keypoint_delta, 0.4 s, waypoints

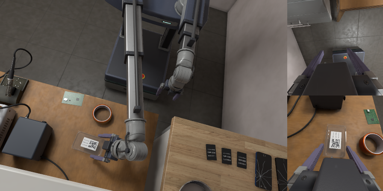R -40 857 116, -57 80 17, 28 0 96, 77. L 285 905 384, 0 100 0, -98 0 22, 80. Camera 892, 17 91 38, 98 -18 0

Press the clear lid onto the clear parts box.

R494503502515508509508509484 L500500500
